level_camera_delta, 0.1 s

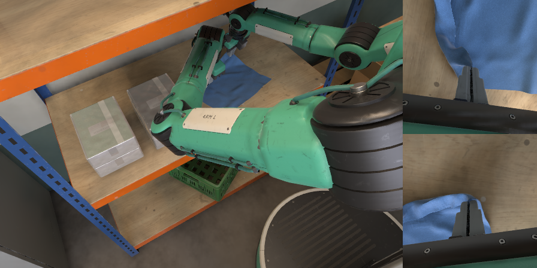R 62 754 937, -16 94 30, 76 -8 65, 2. L -26 747 783, -7 98 19, 60 19 -77, 1. Camera 1412, -6 81 58, 100 7 0

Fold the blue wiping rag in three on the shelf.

R500500500500500500498 L527513495497499496499
